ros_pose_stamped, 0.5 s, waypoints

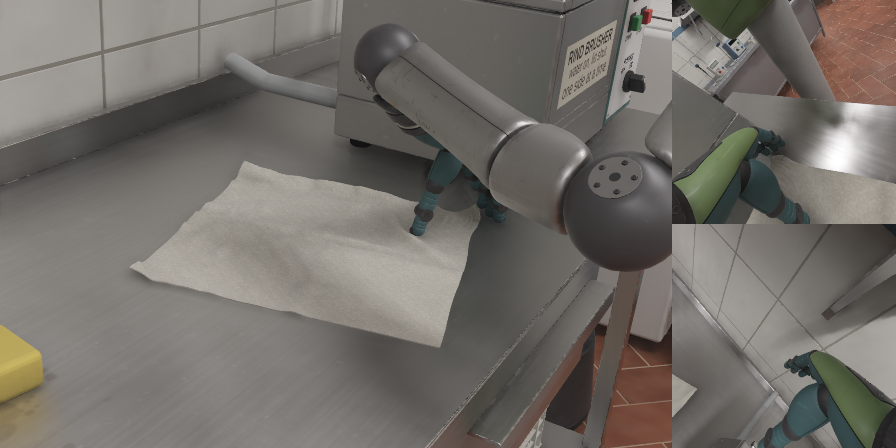R 663 -40 1239, 0 0 -100, 100 2 0, 96, tips 15 -12 123, 21 106 124, 4 106 125, -13 107 122, -28 104 102. L 400 149 874, -1 -3 -100, 72 70 -2, 96, tips 15 9 124, 21 -101 125, 4 -102 125, -13 -101 122, -28 -100 105. Camera 288 1147 1313, 23 -88 -42, -96 -28 7
right_pose: {position: {x: 0.6625, y: -0.0397, z: 1.2386}, orientation: {x: -0.700, y: -0.714, z: 0.000, w: 0.000}}
right_gripper: {position: 0.0960}
right_thumb: {thumb_x: 0.0149, thumb_y: -0.0120, thumb_z: 0.1231}
right_index: {index_x: 0.0211, index_y: 0.1056, index_z: 0.1242}
right_middle: {middle_x: 0.0039, middle_y: 0.1063, middle_z: 0.1253}
right_ring: {ring_x: -0.0126, ring_y: 0.1067, ring_z: 0.1216}
right_little: {little_x: -0.0282, little_y: 0.1044, little_z: 0.1022}
left_pose: {position: {x: 0.3999, y: 0.1487, z: 0.8744}, orientation: {x: 0.388, y: 0.921, z: -0.014, w: 0.003}}
left_gripper: {position: 0.0959}
left_thumb: {thumb_x: 0.0153, thumb_y: 0.0094, thumb_z: 0.1238}
left_index: {index_x: 0.0213, index_y: -0.1012, index_z: 0.1253}
left_middle: {middle_x: 0.0037, middle_y: -0.1018, middle_z: 0.1253}
left_ring: {ring_x: -0.0129, ring_y: -0.1012, ring_z: 0.1219}
left_little: {little_x: -0.0276, little_y: -0.0998, little_z: 0.1048}

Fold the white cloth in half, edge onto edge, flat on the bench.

right_pose: {position: {x: 0.6626, y: -0.0397, z: 1.2386}, orientation: {x: -0.700, y: -0.714, z: 0.000, w: 0.000}}
left_pose: {position: {x: 0.4175, y: 0.1516, z: 0.9084}, orientation: {x: 0.322, y: 0.947, z: -0.014, w: 0.000}}
left_gripper: {position: 0.0723}
left_thumb: {thumb_x: 0.0154, thumb_y: -0.0035, thumb_z: 0.1247}
left_index: {index_x: 0.0213, index_y: -0.0881, index_z: 0.1254}
left_middle: {middle_x: 0.0037, middle_y: -0.0890, middle_z: 0.1253}
left_ring: {ring_x: -0.0129, ring_y: -0.0898, ring_z: 0.1219}
left_little: {little_x: -0.0280, little_y: -0.0874, little_z: 0.1089}
